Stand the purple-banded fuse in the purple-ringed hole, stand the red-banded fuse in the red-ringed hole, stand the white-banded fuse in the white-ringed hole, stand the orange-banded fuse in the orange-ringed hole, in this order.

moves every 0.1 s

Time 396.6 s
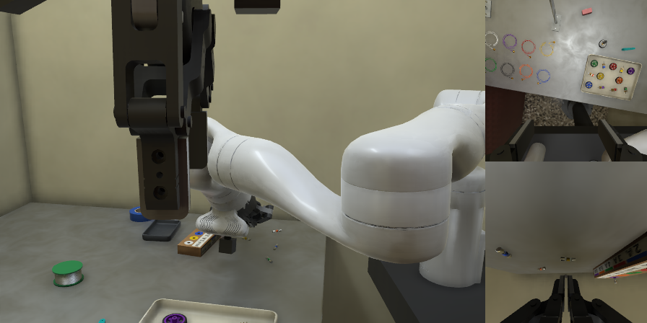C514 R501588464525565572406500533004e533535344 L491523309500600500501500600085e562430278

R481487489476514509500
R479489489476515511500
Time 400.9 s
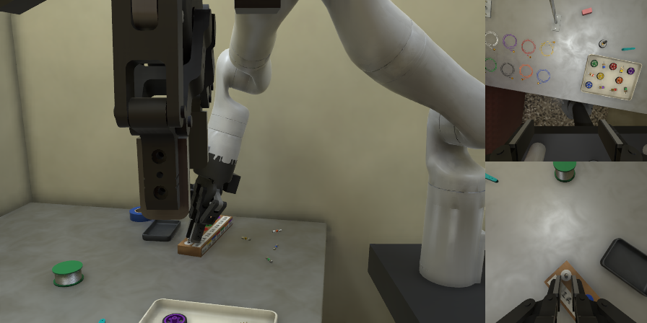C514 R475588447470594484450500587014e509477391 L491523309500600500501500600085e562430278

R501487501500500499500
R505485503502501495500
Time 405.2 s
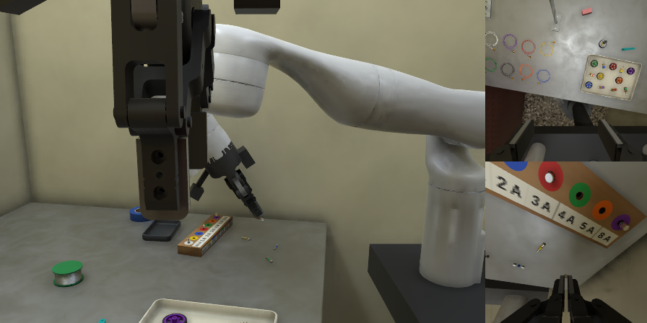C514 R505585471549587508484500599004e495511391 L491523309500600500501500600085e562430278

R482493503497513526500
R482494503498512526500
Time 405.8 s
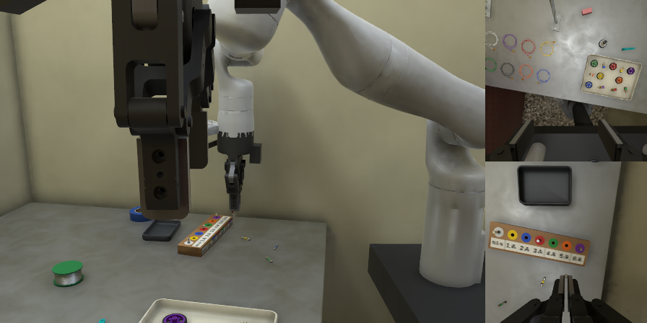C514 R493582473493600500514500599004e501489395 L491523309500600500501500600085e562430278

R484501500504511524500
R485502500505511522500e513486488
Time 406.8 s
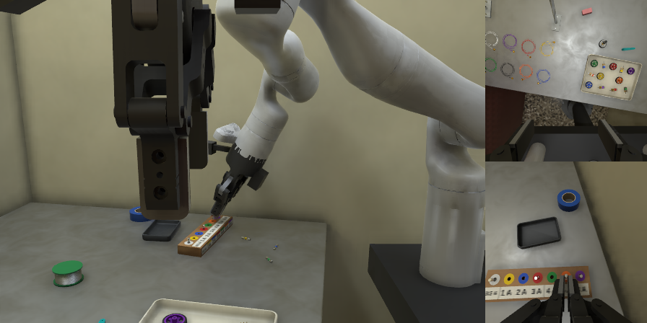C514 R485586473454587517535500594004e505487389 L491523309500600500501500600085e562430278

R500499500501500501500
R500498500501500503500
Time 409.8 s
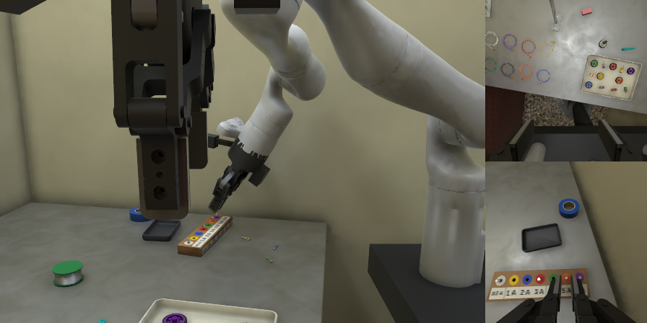C514 R484581473451585518535500594014e506485388 L491523309500600500501500600085e562430278

R499467500497500493500
R499466500497501492500
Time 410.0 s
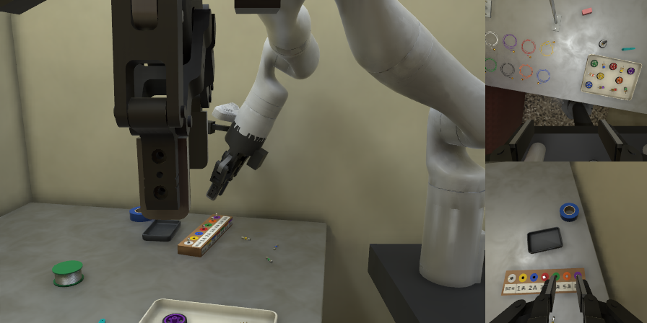C514 R484573473456588516535501594037e511478387 L491523309500600500501500600085e562430278

R499472501498501494500
R500480501499500496500
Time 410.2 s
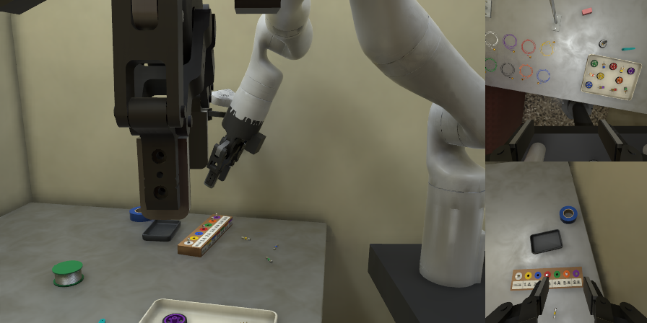C514 R484567473459590515535500594050e515473386 L491523309500600500501500600085e562430278

R500490501500500497500
hold
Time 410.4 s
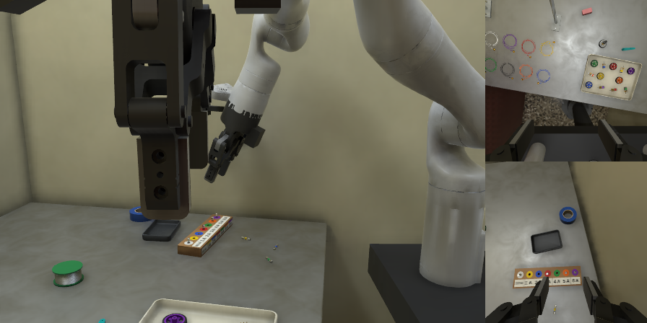C514 R484566473461591515535500594050e517472386 L491523309500600500501500600085e562430278

hold
hold
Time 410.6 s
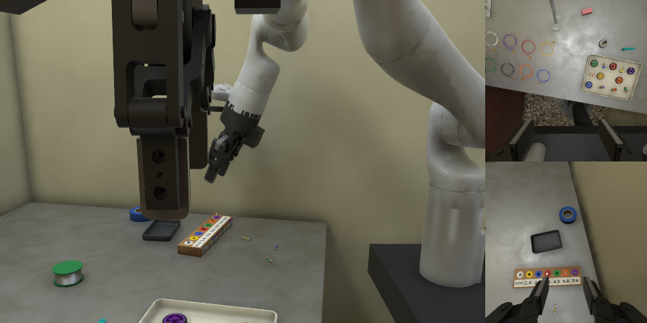C514 R484566473461591515535499594050e516472385 L491523309500600500501500600085e562430278

hold
R500500500
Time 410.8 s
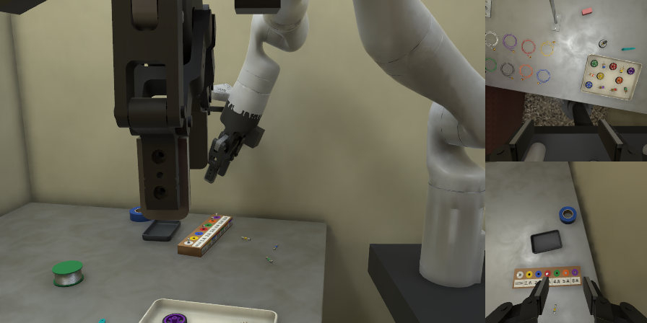C514 R484566473461591515535499594050e516472385 L491523309500600500501500600085e562430278

hold
hold
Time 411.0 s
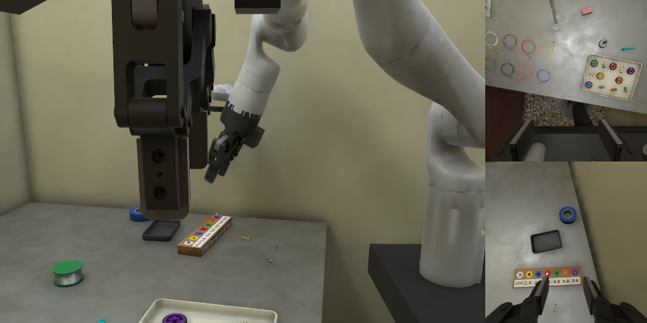C514 R484566473461591515535499594050e516472385 L491523309500600500501500600085e562430278

hold
hold
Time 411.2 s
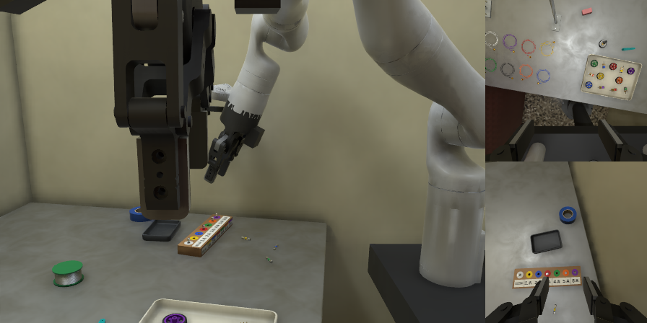C514 R484566473461591515535499594050e516472385 L491523309500600500501500600085e562430278

done
